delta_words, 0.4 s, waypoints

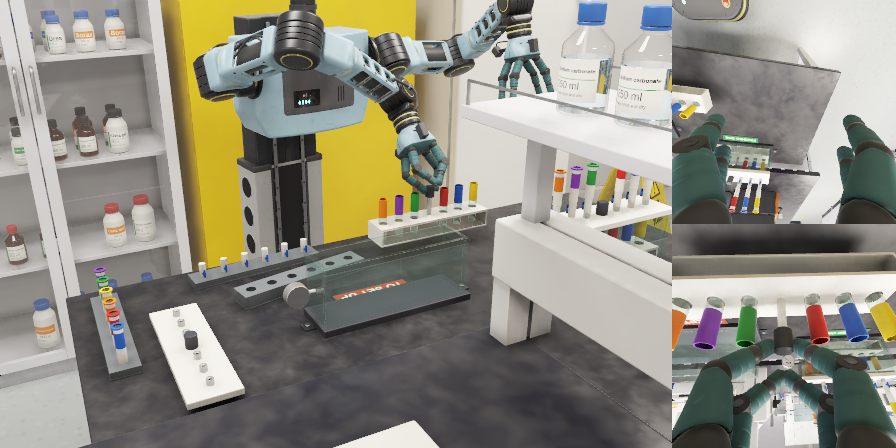R 197 460 1356, 32 75 -57, 90 -5 44, 13, tips 19 -14 129, 19 14 130, -19 5 131, -19 -4 131. L 461 322 1631, 14 97 -22, 84 0 54, 112, tips 19 66 131, 19 -66 131, -19 -66 131, -19 66 131. Base. Camera 615, -1 38 93, 100 3 0

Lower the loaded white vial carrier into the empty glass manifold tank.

R left 30 up 90 near 69 tipaway 0 close 12t500529482i500457465m500458460r500542460 L left 1 up 1 tipaway 0 B500500500
